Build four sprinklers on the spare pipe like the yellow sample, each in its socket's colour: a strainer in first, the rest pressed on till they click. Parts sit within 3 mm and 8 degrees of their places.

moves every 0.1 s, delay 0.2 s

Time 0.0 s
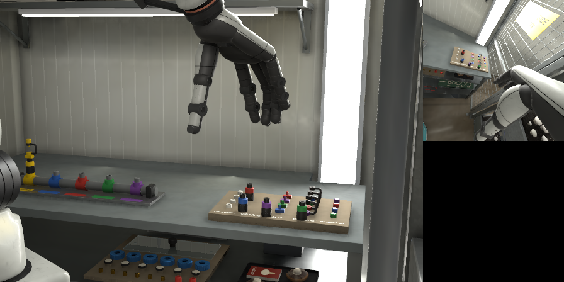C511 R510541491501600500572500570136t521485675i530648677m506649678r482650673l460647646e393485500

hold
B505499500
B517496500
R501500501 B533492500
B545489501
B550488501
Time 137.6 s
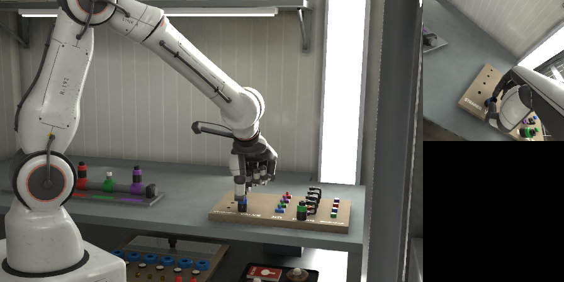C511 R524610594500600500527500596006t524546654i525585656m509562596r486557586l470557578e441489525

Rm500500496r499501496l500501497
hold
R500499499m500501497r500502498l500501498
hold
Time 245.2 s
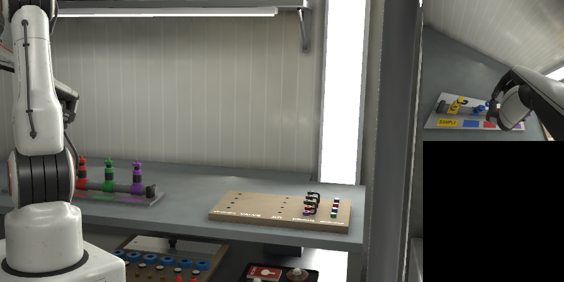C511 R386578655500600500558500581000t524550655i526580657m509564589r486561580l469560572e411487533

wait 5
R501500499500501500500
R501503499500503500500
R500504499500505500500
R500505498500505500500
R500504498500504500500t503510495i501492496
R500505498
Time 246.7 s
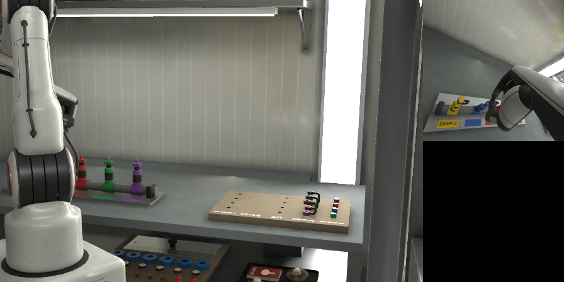C511 R386582654500600500565500576001t525550655i526580657m509564589r486561580l469560572e409488535

R501504499
R501504499
R501504499
R501504499
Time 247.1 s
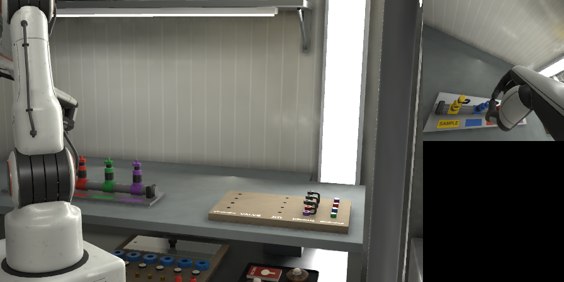C511 R386584654500600500565500576001t525550655i526580657m509564589r486561580l469560572e409488536

R501504499
R501503500501501500500
R501502500
R501502499500500500500
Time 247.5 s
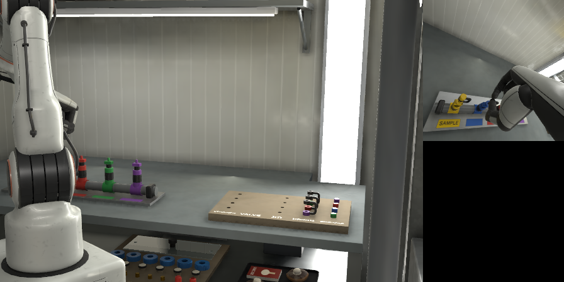C511 R386586654500600500565500576001t525550655i526580657m509564589r486561580l469560572e409488536

R501502499
hold
hold
R501501499500495500500
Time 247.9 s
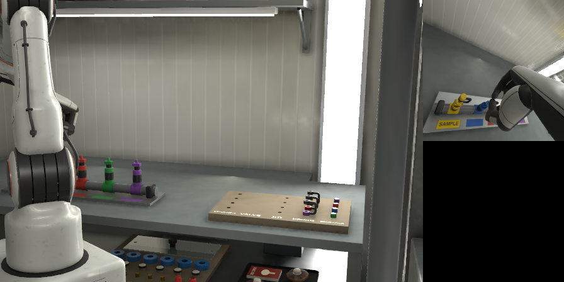C511 R386587654500600500565500576001t525550655i526580657m509564589r486561580l469560572e409488537

R501501499500491500500t501507496i501494497
R501500499500493500500t500502499i500498499
Rt500499500i500501500
Rt500499500i500502500
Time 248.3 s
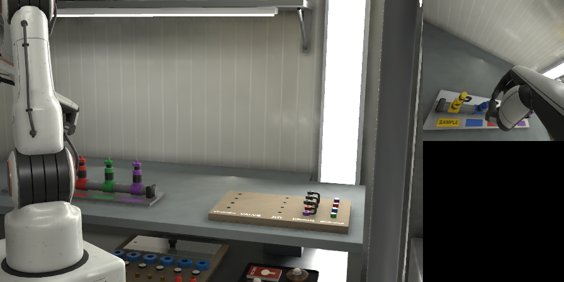C511 R386587654500600500559500581001t526550655i526580657m509564589r486561580l469560572e410488535

R501499499t500498500i500503500
R501495499t500497500i500503500
R501492499t499496500i499506500m500498507r500497504l501497504
R501494499t499498500m500499508r500497509l500498504
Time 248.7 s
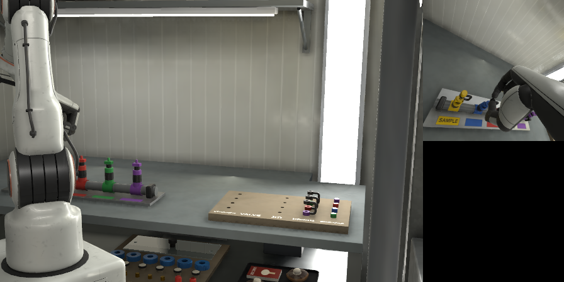C511 R386587654500600500558500582003t525548655i526582657m509564589r486561580l469560572e410488534

R502498498m500500508r500497509l500499506
R502499498m500500508r500500503l500499503
Rt500507500i501495500m500499509r500500506l501498508
Rt500506500
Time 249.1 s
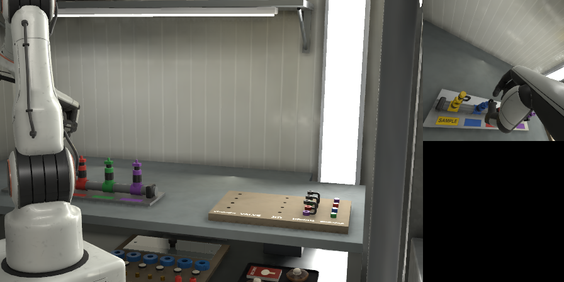C511 R386585654500600500558500582008t525546655i525588657m509563598r486557589l469558578e410488534

Ri501494500l501499504
Rt500502500i501494500
Rt500502500i500495500
Rt500503500i500494500
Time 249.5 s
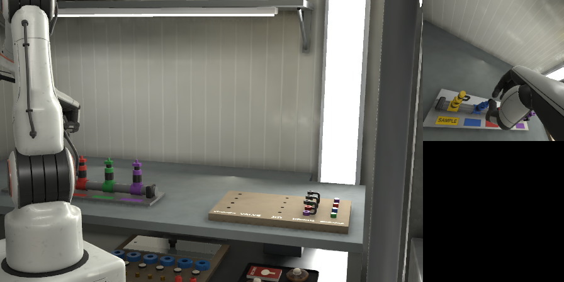C511 R387585654500600500558500582000t525551655i526582657m509562606r486557594l470555585e410488534

Rt500504500i500495500
Rt500504500
R501500499t500505499
R501502499t500501499i501498499
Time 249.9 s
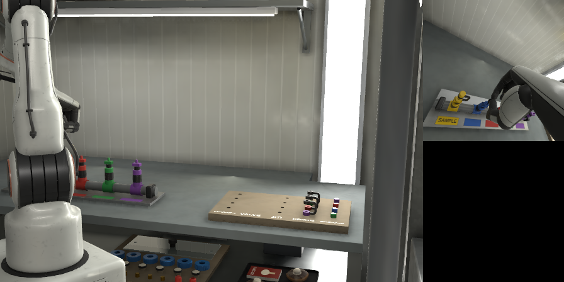C511 R387585654500600500558500582000t525555655i526575657m509562606r486557594l470555585e410488534

R501503499t500503498i501495497m500500498r500500498l500500498
R500503499t500501499i500496498m500500495r500500496l501501496
R500504499i500497499r500500496
R500505499m500500495r500500496l501501497
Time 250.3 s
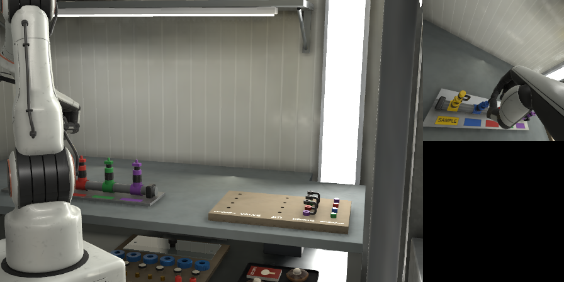C511 R387586654500600500558500582000t525557654i527574657m509562604r486557592l470555583e410488534

R501507499t500502499m500500496r500501497l500501497
R501510498t501505498i501496498r500501497
R501512498t501508497i501493497m500500496r500501497l500501497
R501513498m500500496r500501496l500501497
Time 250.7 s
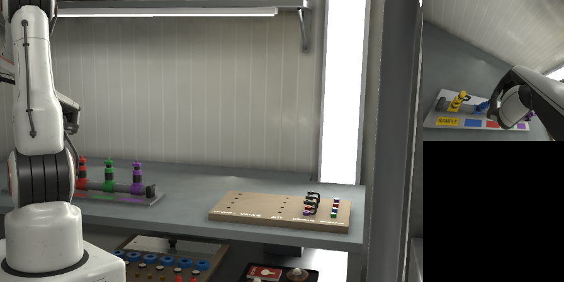C511 R387587654500600501558499582000t524556654i527573655m510562598r486558587l470557579e410488534

R501515497m500500496r500501496l500501497
R501517497m500500496r499501496l500501497
R501518497m500501496r499501497l500501497
Rr499501497
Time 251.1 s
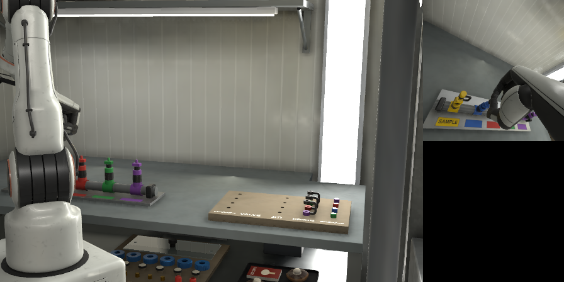C511 R386587655499600502558499582000t525557653i527573654m510562593r486559583l469558575e410488535

Rm499502498r500502498
hold
hold
R501514497
R501510497
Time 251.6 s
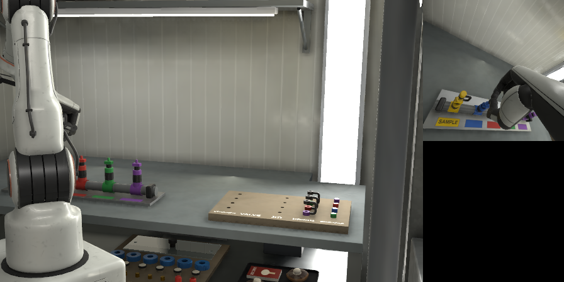C511 R386587655499600502558499582000t525557652i527573654m509564589r486561579l469559572e410488535

R501506497
R500503497i501494499
R500498497t500503499i500498499m500500503r500499502l501499502
R501495497t500497500i499506501m500498509r500499506l501499505
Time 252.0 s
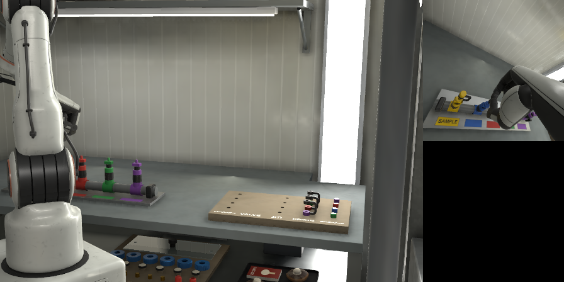C511 R386587655500600501558500582000t525557653i527573655m509564589r486561579l469559572e410488534

R501494498t500493501i499510501m500499510r500495510l502496508
R501494499t500493501i499509501m500499506r500497510l501497509
R500494500m500500503
R501493499m500500503r500500503
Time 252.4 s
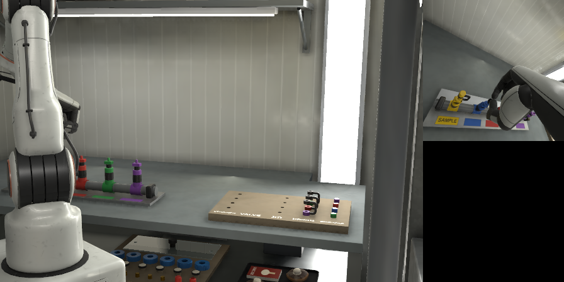C511 R387585654500600500558500582000t524551654i526582657m509563599r486556590l470555581e410488533

R508489497t500496500i499504500m500500503r500500502l500500502
R518485495m500500503
R533488491m500500503
R547494488
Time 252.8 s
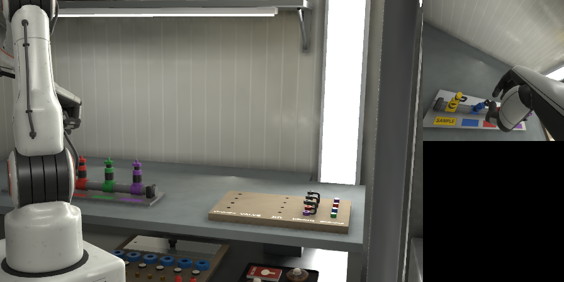C511 R390581653500600500558500582006t524547654i525587657m509562602r486557594l469555585e412487531

R557501485m500500502
R562504483
R563505483
R563505483
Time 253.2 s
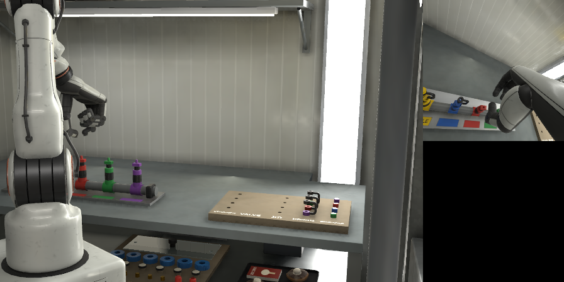C511 R414580647499600500557500582008t524546654i525588657m509562605r486557594l469555585e417485520

R563506483
R563506483
R563506483
R564506483500501499500
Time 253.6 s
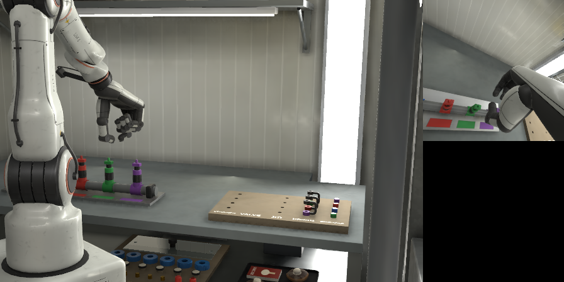C511 R441583640499600500557500582008t524546654i525588657m509562605r486557594l469555585e418485513

R563506484
R564506484
R563506483
R563506483
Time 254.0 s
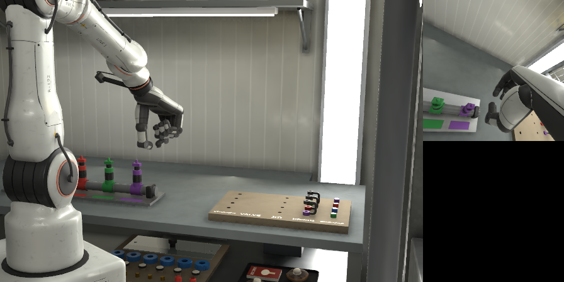C511 R469586634499600500558501582008t524546654i525588657m509562605r486557594l469555585e418485514

R563506483
R564506484
R564506484
R563506484
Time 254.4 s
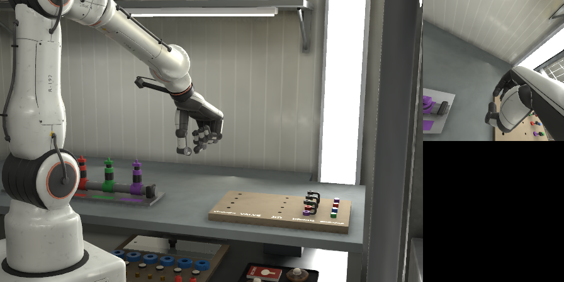C511 R497589626499600500558500582008t524546654i525588657m509562605r486557594l469555585e423485521

R563506484
R563507484
R563507484
R563506484
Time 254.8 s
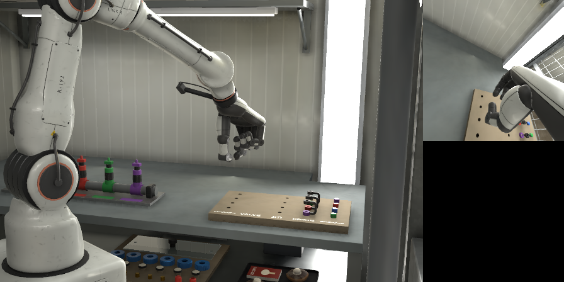C511 R525591619499600500558501581008t524546654i525588657m509562605r486557594l469555585e436488529

R563506484
R562507484
R555508486
R546508489
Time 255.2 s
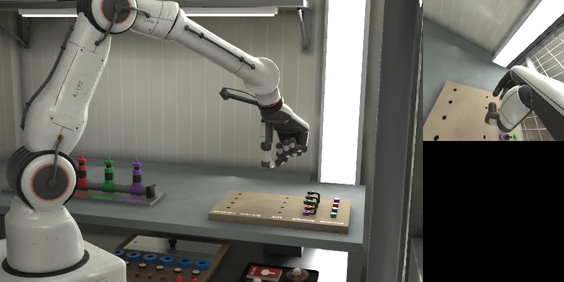C511 R553594612499600500558501581008t524546654i525588657m509562605r486557594l469555585e454495535

R533506492
R523505495
R510502498
R502500500
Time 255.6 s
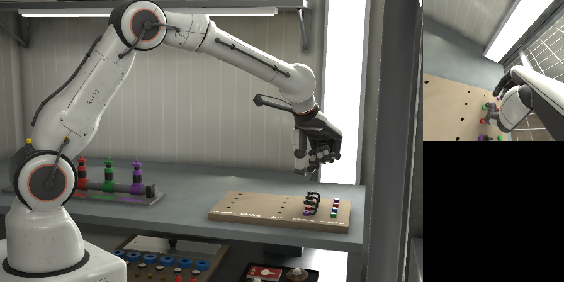C511 R570598608499600500558501581008t524546654i525588657m509562605r486557594l469555585e465502537

hold
hold
hold
hold
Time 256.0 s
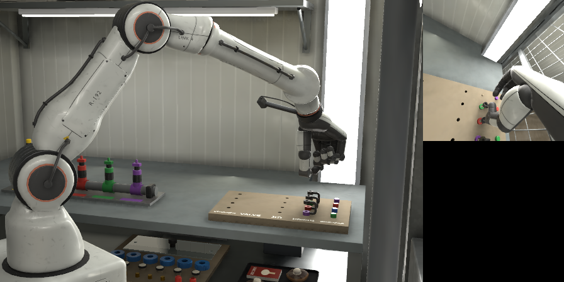C511 R570598608500600500558500581008t524546654i525588657m509562605r486557594l469555585e466502537

R498499500
hold
R498499500
hold
hold
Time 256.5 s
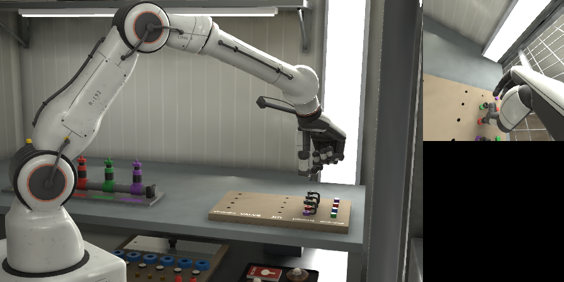C511 R570598609500600500558500581008t524546654i525588657m509562605r486557594l469555585e465502537

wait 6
R499507499
R500516499
R500520500
R499519500
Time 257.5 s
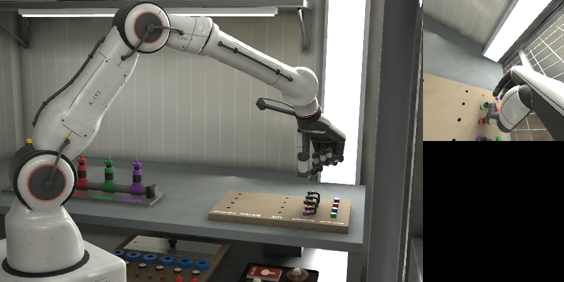C511 R570601609500600500558500581008t524546654i525588657m509562605r486557594l469555585e466503537

R499515499
R499512499
hold
R499501499
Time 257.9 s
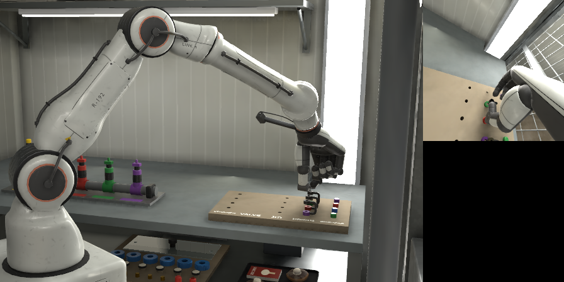C511 R570609609500600500558500581008t524546654i525588657m509562605r486557594l469555585e468504538

hold
Rt500503500i500497500
Rt500505500i501495500
R499499500i501495500
Rt500503500i501494500
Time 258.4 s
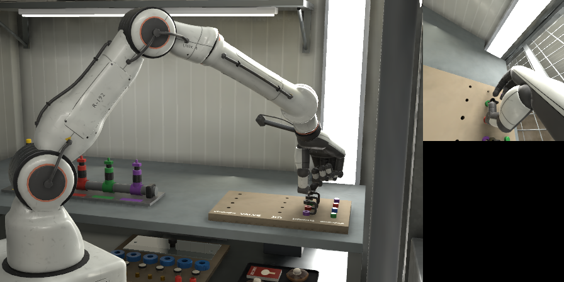C511 R570609608500600500558500581005t524548654i525586657m509562605r486557594l469555585e468504538

Rt500502500i500495500
Rt500503500i500494500
Rt500501499i500497498m500500499r500500499l501500499
Rt501505497i501494496m500500496r500500496l501501496
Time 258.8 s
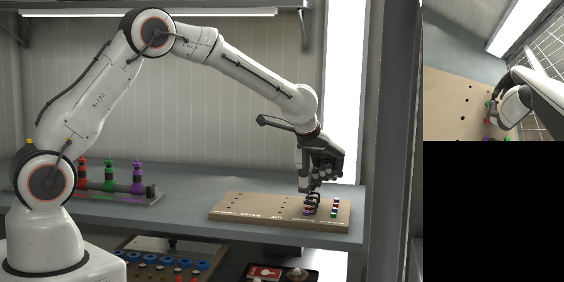C511 R570609609500600500558500581000t524551655i526581658m509562605r486557594l469555585e468504538

Rt502508495i502492494m500500495
Ri502493496m500500495r500500496l501501496
Rt502511496i502491496m500500496r500500496l501501496
Rm500500496r500500496
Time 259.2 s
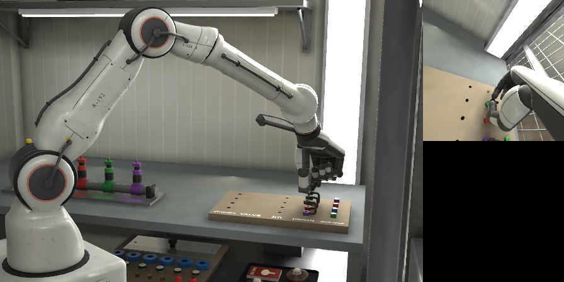C511 R570609609500600500558500581000t524550655i526580657m509562601r486557590l470556581e468504538

Rm500500496r500501496l500501497
Rt501510495m500500496r500501496l500501497
R499498499m500500496r500501496l500501497
R499495499m500500496r499501497l500501497
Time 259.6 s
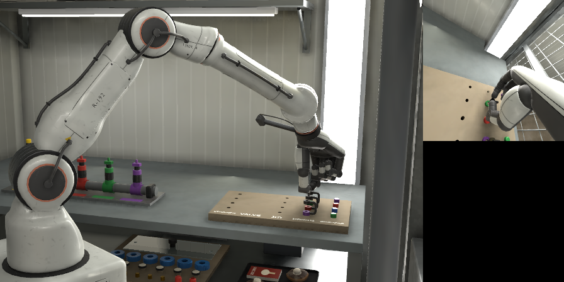C511 R570609609500600500558500581000t524551655i527580657m509562595r486557585l470557577e468504538

R500491500
R499489500m500501497r499502498l500501498
R494486501
R486482502
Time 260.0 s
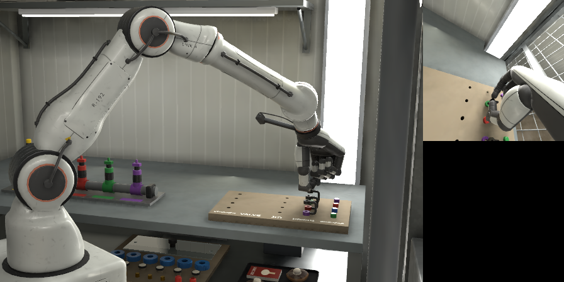C511 R570607609500600500558500581000t524551655i527580657m509562591r486558581l469559573e467504538

R473480506m500501500r500502499
R461481509
R450484512
R444486513
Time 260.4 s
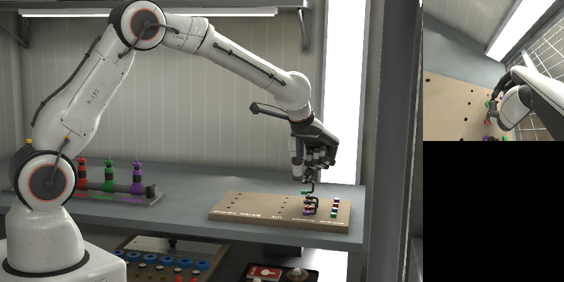C511 R561600611500600500558500581000t524551655i527580657m509564589r486560580l469559572e458497536

R441488513
R441489513
R441489514
R441489514
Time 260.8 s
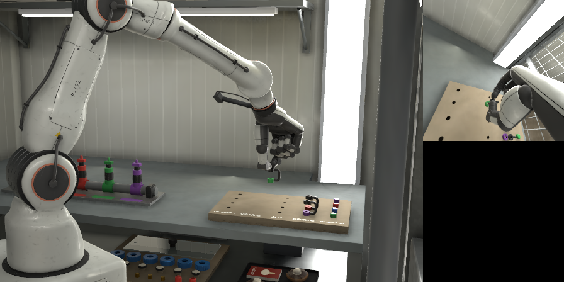C511 R537594616501600500559499581000t524551655i527580657m509564589r486561579l469559572e441489531

R441489513
R441489513
R442489514
R442489514
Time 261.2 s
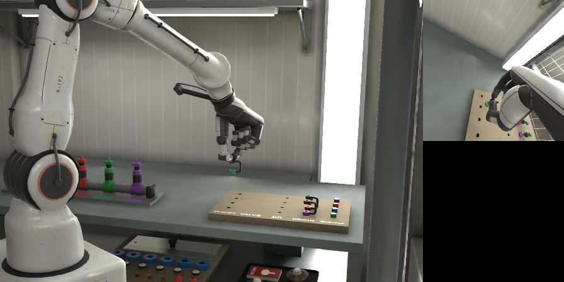C511 R511589623501600500558499581000t524551655i527580657m509564589r486561579l469559572e426486523

R442489514
R441489514
R441489514
R441488514
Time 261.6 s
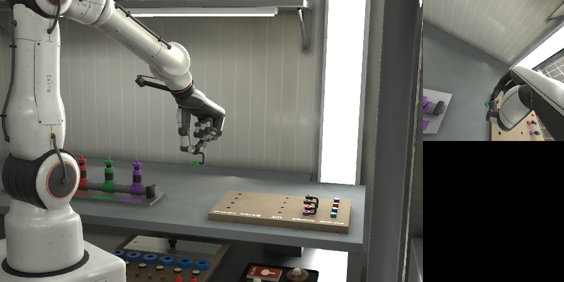C511 R486585629501600500558499581000t524551655i527580657m509564589r486561579l469559572e418485515

R442489514
R441490514
R442490514
R443492514
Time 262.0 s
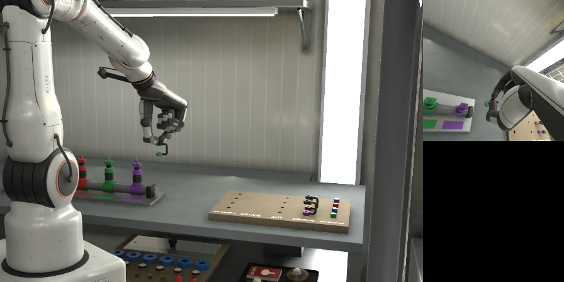C511 R460580635501600500558499581000t524551655i527580657m509564589r486561579l469559572e417485509

R449495512
R458498510
R469501508
R479503505
